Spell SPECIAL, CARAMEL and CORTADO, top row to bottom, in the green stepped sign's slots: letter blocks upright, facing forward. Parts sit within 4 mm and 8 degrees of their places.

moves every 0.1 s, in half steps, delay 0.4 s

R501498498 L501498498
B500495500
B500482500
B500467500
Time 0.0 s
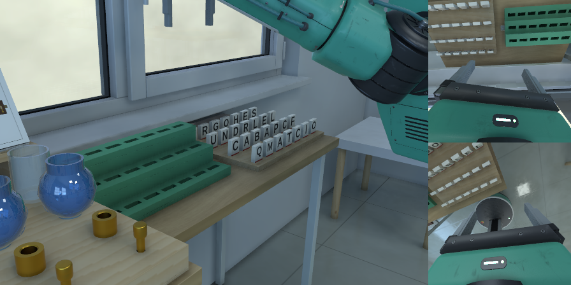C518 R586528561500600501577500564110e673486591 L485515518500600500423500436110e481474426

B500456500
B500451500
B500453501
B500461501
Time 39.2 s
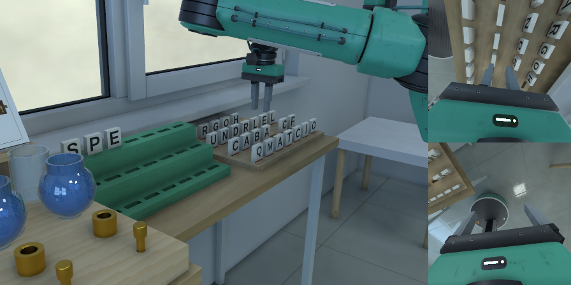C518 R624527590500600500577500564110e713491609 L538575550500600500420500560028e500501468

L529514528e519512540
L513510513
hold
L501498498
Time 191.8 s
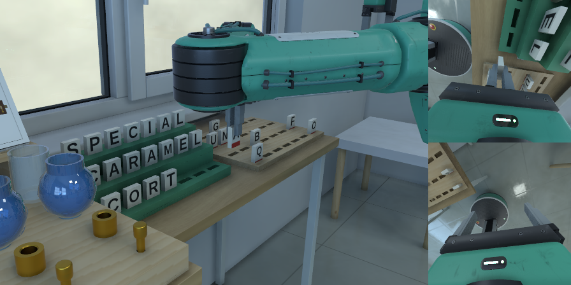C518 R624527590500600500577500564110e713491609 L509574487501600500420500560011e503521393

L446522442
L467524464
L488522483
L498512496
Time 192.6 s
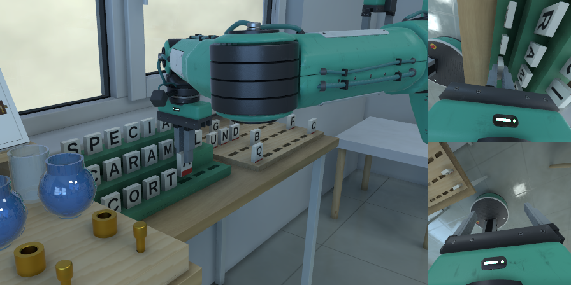C518 R624527590500600500577499564110e713491609 L486582464500600500420500560011e513519376

hold
L503496502
hold
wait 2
L503504502
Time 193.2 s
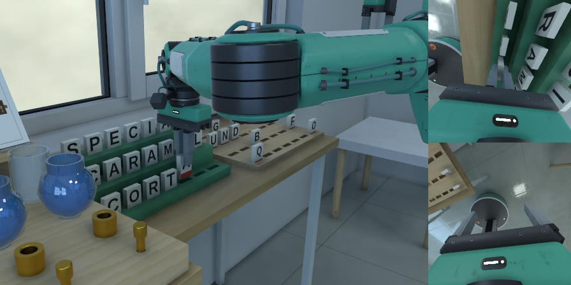C518 R624527590500600500577499564110e713491609 L486582464500600500420500560011e513519376

L503512502
L502520501
L502524501
L503520500
L503512500
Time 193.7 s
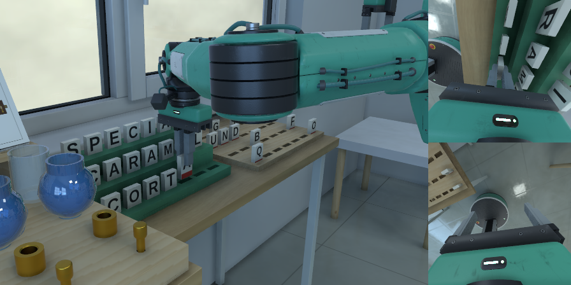C518 R624527590500600500577499564110e713491609 L486583464500600500420500560011e513519376

hold
hold
hold
L503498500500502500510
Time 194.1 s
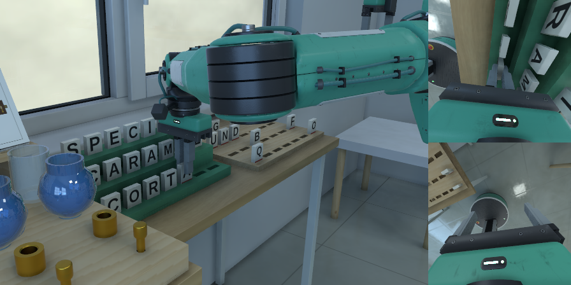C518 R624527590500600500577499564110e713491609 L486588464500600500420500560011e513519377

hold
hold
L501498498
L501492498
L501478498
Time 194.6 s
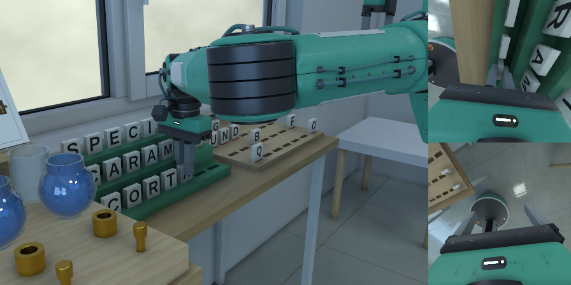C518 R624527590500600500577499564110e713491609 L486588464500600500421500561021e513519377

L503454500
L503426502
L507414513
L514420531
L521444554500500500507
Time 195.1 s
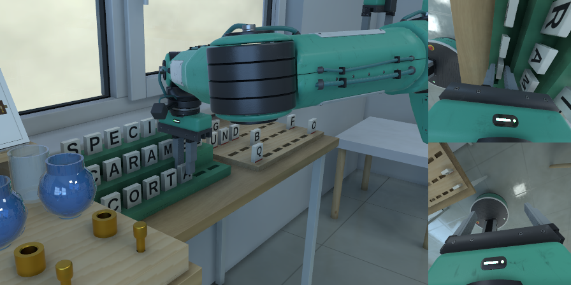C518 R624527590500600500577499564110e713491609 L486585464500600500421500561021e513519376

Re497502500 L527474579e455504567
L531498593e451504581
L534508596e454508588
L537516595e457506591
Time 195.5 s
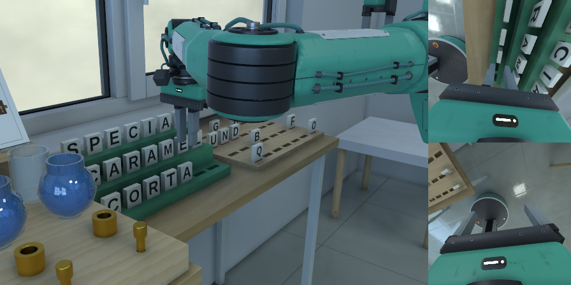C518 R624527590500600501577499564110e713491609 L488568469500600500421500561021e510519381

L536518597e463510593
L535516598e466512601
L535516598e472510600
L536516597
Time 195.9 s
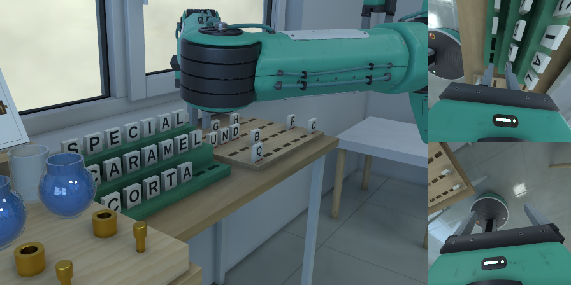C518 R624527590500600500577499564110e713491609 L495569489500600500421500561028e500520400

L536516597
L534516596
L534518596
L532518589
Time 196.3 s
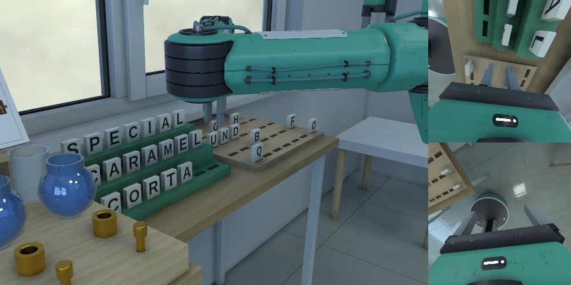C518 R624528590500600501577499564110e713492609 L503573511500600500421500561028e494522422

L529516579
L523514561e508506567
L514512537e507504543
L508508516e502500520
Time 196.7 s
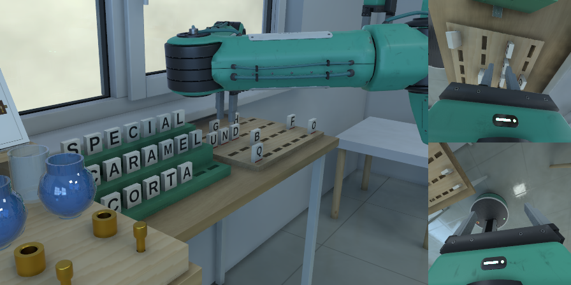C518 R624527590500600501577499564110e713492609 L511577533500600500421500561028e494526444

L503502505e501502508
hold
hold
hold
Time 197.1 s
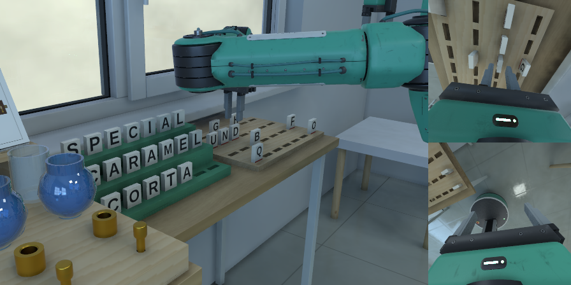C518 R624528590500600500577500564110e713492609 L515581544500600500421500561028e495526454

hold
hold
L498500496
hold
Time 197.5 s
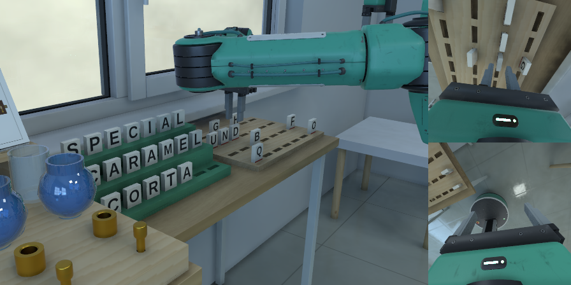C518 R624528590500600500577500564110e713491609 L515581545500600500421500561028e495527454

hold
hold
L503522500500498500500
L503544500500498500493
L501542498
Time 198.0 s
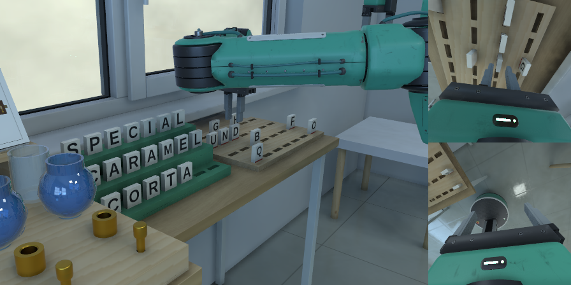C518 R624528590500600500577500564110e713491609 L515581545500600500421500561028e495527454

L500524500
L501510498
hold
hold
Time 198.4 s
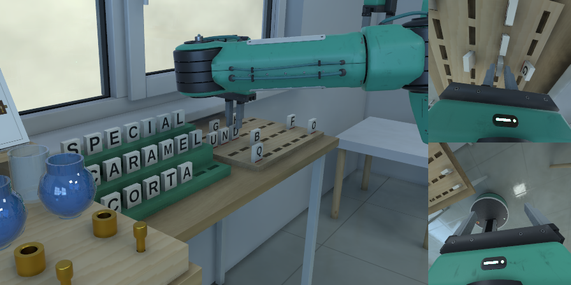C518 R624528590500600500577500564110e713491609 L515588545500600500420500560021e496530454

L501498498500500500479
hold
hold
hold
L501490498
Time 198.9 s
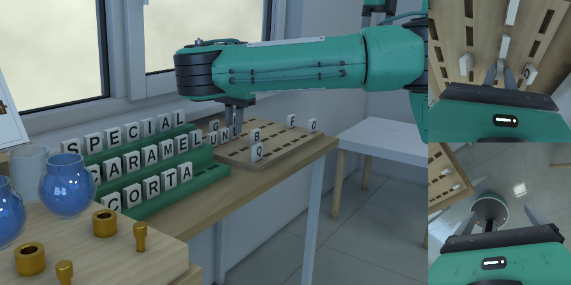C518 R624528590500600500577500564110e713491609 L515589545500600500420500560021e496531454

L501476498
L500452497
L501424496
L502414481e496460492
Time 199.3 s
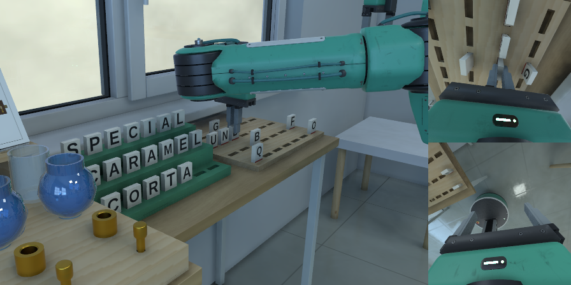C518 R624528590500600500577500564110e713491609 L515589545500600500420500560011e496530454

L502424458
L502452433
L500484409
L499504398
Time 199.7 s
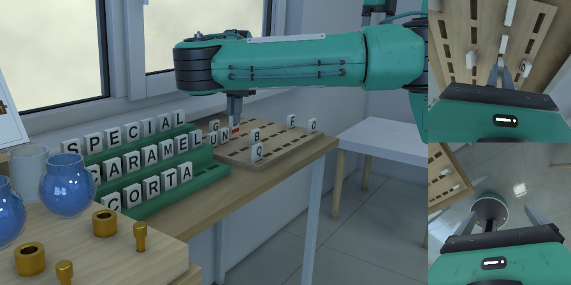C518 R624528590500600500577500564110e713491609 L515577544500600500420500560011e495524453

L500516393
L496520392
L489522395
L480522396
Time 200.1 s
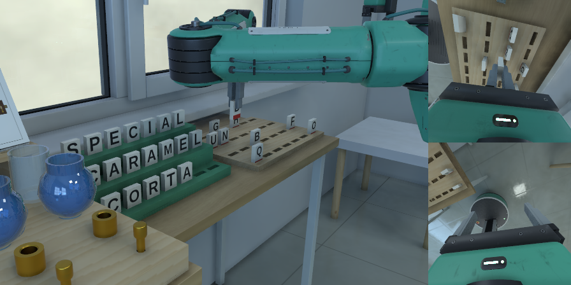C518 R624528590500600500577500564110e713491609 L515569528500600500420500560011e493522435

L471520398
L459518404
L446518410
L445518418
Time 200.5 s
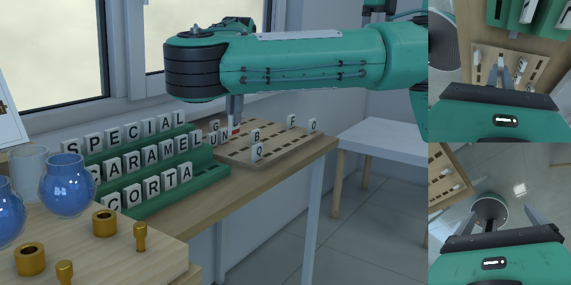C518 R624527590500600500577500564110e713491609 L512573505500600500420500560011e497523410

L447518428
L459516445
L474512465
L488508483
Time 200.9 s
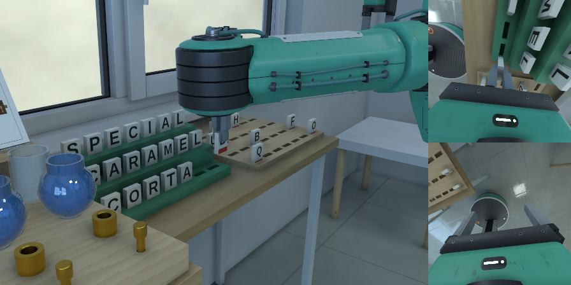C518 R624527590500600500577500564110e713491609 L502578484500600500420500560011e505521389

hold
hold
hold
hold
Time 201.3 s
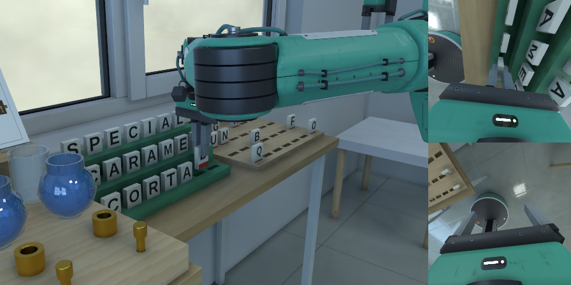C518 R624527590500600500577500564110e713491609 L494582474500600500420500560011e509520383

hold
L504498501
hold
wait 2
L502504501
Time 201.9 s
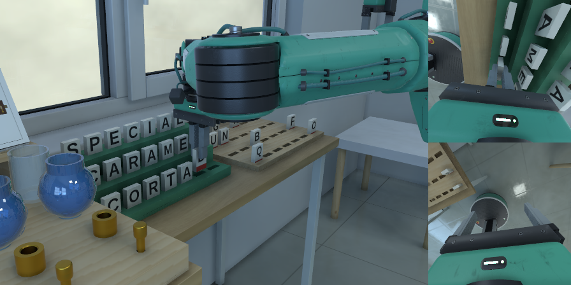C518 R624527590500600500577499564110e713491609 L494582474500600500420500560011e509520383

L500510500
L500518500
L500524500
L503520500
L503512500
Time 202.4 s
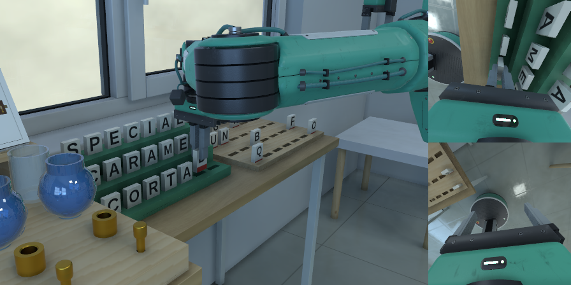C518 R624527590500600500577499564110e713491609 L494583474500600500420500560011e509520383

L503506500
hold
hold
L500498500500502500510
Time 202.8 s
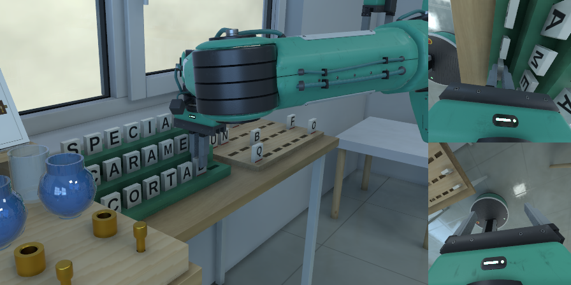C518 R624527590500600500577499564110e713491609 L494588474500600500420500560011e508521383

hold
hold
L503498500
L503490500
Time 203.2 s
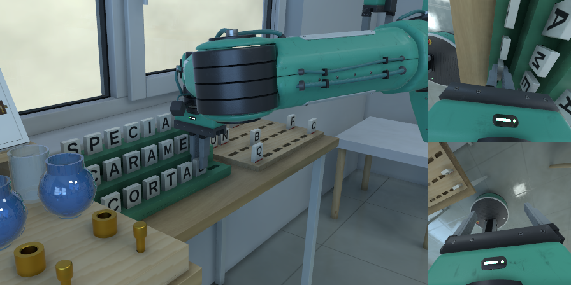C518 R624527590500600500577499564110e713491609 L493588474500600500421500561021e508521383

L503474500
L506450502
L509424507
L524420524
L544436547
